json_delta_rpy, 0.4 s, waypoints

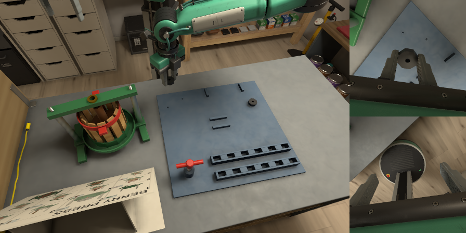R 402 -135 330, 0 0 -100, 0 -100 0, 110. L 440 243 168, -1 0 -100, -86 51 1, 32. Base. Camera 922 426 684, -53 -18 -83, -30 95 -2

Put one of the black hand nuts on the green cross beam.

{"right": {"position": {"x": -0.1, "y": -0.4, "z": 0.0}, "rotation": {"roll": 0.1, "pitch": -0.1, "yaw": 0.0}}, "left": {"position": {"x": 85.4, "y": -62.0, "z": 100.2}, "rotation": {"roll": 0.3, "pitch": 0.1, "yaw": 14.6}, "grip": 0.22}, "base": {"forward": 0.1, "left": -0.1, "turn_left": 0.0}}
